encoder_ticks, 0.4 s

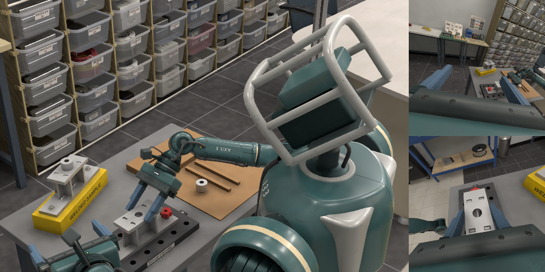R joints 43 31 -42 87 -93 67 -49, 526 -61 104, 13 77 -62, 99 -17 0, 56. L joints 7 34 43 139 -100 81 -5, 395 318 363, 87 -46 -18, -46 -89 3, 110. Torso joints 419. Base. Camera -261 916 1124, 44 -72 -54, -86 -52 0
2537,2401,1565,3044,985,2807,1485,56,2133,2433,2542,3635,912,2967,1989,110,419,0,0,2048

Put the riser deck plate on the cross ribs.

2538,2399,1563,3037,988,2809,1476,46,2133,2433,2542,3635,912,2967,1989,110,419,0,0,2048
